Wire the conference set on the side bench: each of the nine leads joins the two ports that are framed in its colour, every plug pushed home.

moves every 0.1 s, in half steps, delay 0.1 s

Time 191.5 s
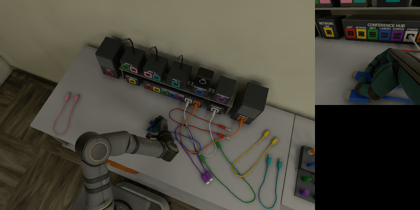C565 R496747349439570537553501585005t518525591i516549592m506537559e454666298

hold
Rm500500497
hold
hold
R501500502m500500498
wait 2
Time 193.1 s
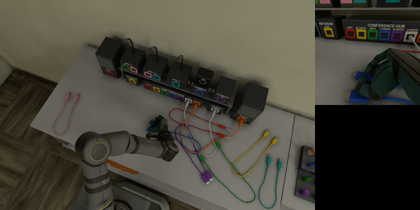C565 R496747349439570537553500585006t518525591i516549592m506538552e454666298

Rt500498500i500502500
Rt499497500i500503500
Rt499497500i500503500
Rt497493501i499508500m500499503
Rt496493501m500499505
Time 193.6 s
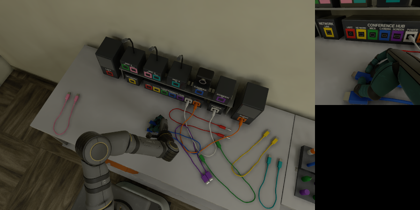C565 R497747349439570537552500585010t518522591i516552592m506538552e454666298

Rt495494500
Rt494496499i499502500m500500505
Rt494497499m500500505
Rt493498499
Rt494499500m500500503
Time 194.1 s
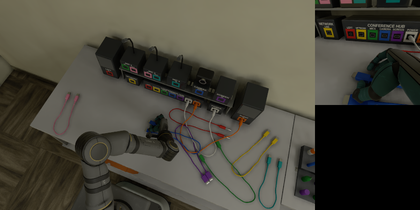C565 R497747349439570537553501585019t516516590i514558592m506537560e454666298

R502502499t494500500
R502500499t493496500i499503499
R500494497
R502486493i500503500
R510472483
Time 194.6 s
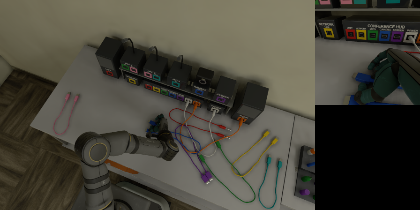C565 R496746349439571537552501585023t511513590i514561591m506537562e454665297

R520464470t499499500
R529462456t504503501
R531466452t506504501
R528474457
R520482470t502502500
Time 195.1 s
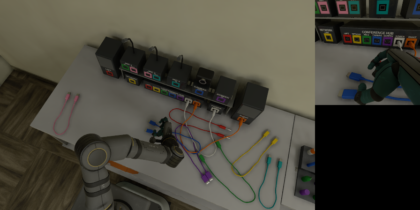C565 R502738340440570537553500585021t514516591i514562592m506537562e456660294

Rt500501500
hold
hold
R492508513500498500500t500502500i500498500
R481516529t500501499i500498499
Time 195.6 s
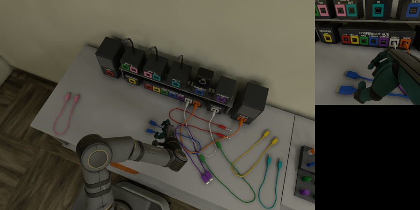C565 R503737338439570537552500585020t514517591i514562592m506537562e457660294

R469528545500496500500t500504499i500495499m500500499
R465534553t500501500i500499500m499500500
R471540544t500503499i500497499m500500499
R482540526500498500500t500500501i500500501m500500501
R493530510t500501500i500498500m500499500
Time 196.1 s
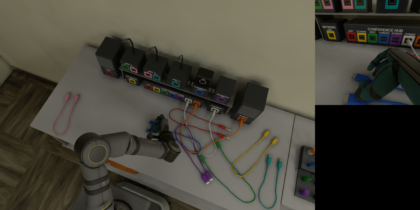C565 R496745348439571535550500586014t514520590i514558591m505537562e454665297

R500520503i500501501m500500501
R500510500t499500500
hold
Rt498505501i500495500
hold
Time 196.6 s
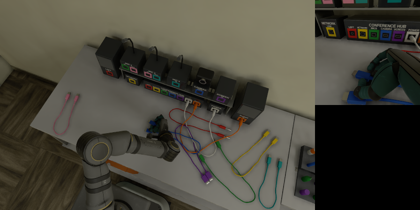C565 R496747348438570535550501587014t517521590i514558592m505537563e455666299

Ri501495500
Ri501495500
Rt497503500i501495500
Ri500495500
Rt497504499i500495500
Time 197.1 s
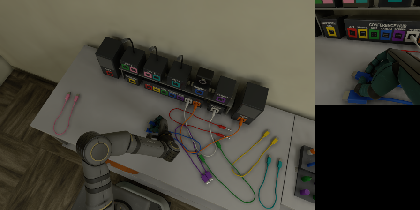C565 R496747348438571535550501587006t518524591i515550592m505537563e455666299

Rt497502500i500499500
Rt498503498i501497498m500500499
Rt498507497i502494496m500500497
Rt498510495i502491495
Rm500500497
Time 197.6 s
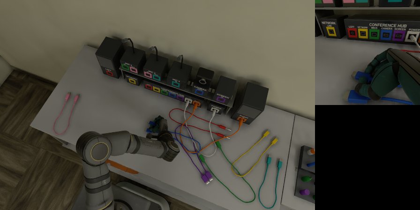C565 R496747348438571535550501587005t518525591i516549592m505537560e455666299

Rt498511495i501490495m500500497
hold
Rm500500497
hold
hold
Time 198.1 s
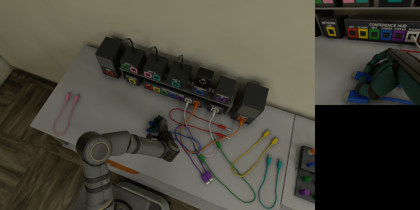C565 R496747348438571535550501587005t518525591i517548592m505537556e455666299

R501500502500500500500m500500498
hold
hold
Rt499511495m500501498
hold
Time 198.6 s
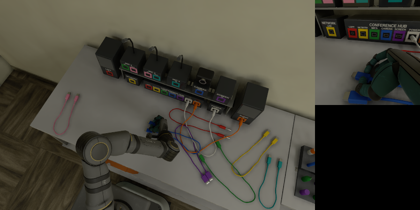C565 R496747348438571535550501587006t517525591i517548592m505538553e455666298

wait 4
Rt500507497i500493496
Rt500502499i500498499
Rt500499500i500501500
Rt500498500i500502500
Rt499497500i500503500
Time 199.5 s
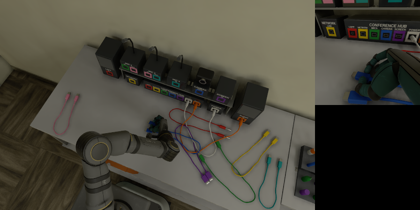C565 R496747348438571535550501587007t517524591i517549592m505538553e455666298

R500500500t499497500i500503500
Rt498493501i499509500m500499502
R500500500t497493500i498508500m500499506
Rt496493500m500498506
Rt495496499i498502500m500499506
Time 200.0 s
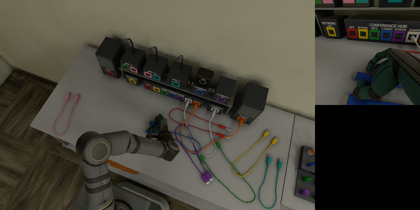C565 R496747348438571535550501587018t517517591i516558592m505537558e455666298

Rt495498499m500500504
Rt495499499
Rt495500500m500501502
hold
R502500499t495497500i499503499m500500501
R502496499
R504488495502500499500
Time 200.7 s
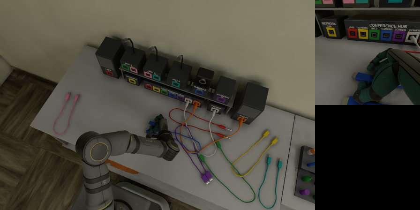C565 R496747348438571535550501587021t514515590i514560592m505537562e454665298

R509474486t496498500
R518464474t499499500
R527462460t503503500
R533466451t504504500
R531472455t504504500
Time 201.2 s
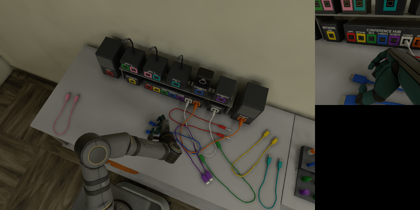C565 R499740343439571535550500586023t512514590i514562591m505537563e456661295

R523480468t501502500
R514490482
hold
hold
hold
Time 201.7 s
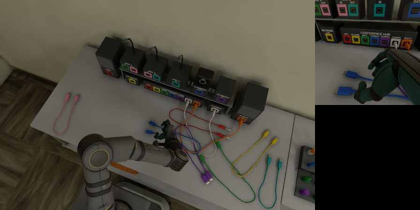C565 R503737338439571535550500587020t514517590i514562591m505537563e458660294

R491506514t500503500i500497500
R480514527501498502500t500502500i500498500
R466526545500494500500
R462534553500494500500t500501500i500498500
R468538544500494500500t501505499i501495498m500500498
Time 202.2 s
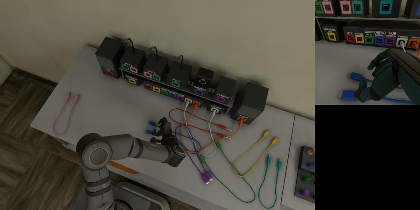C565 R498741344438571534548500588016t514519590i514559591m505537563e455663296

R482538526t500499500i500499500m499500500
R493530510t500503499i500496499m500500499
R498520504t500499501i499502501m500500501
hold
R500506500
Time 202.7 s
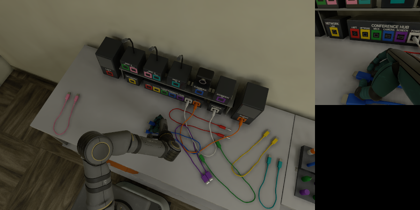C565 R496747348437570533547500588014t515520590i514557591m505537562e455666299

hold
Rt498502500i500498500
Rt498505500i500496500
Ri500496500
Ri500496500
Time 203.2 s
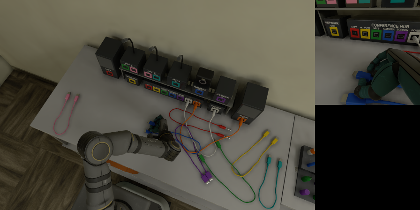C565 R496747348437570533547501588011t517523591i514555591m505537562e455666299

Rt498503500i501495500
Rt498503500
Rt498503500i501495501
Rt498503500i500495501
Rt498501500i500497500
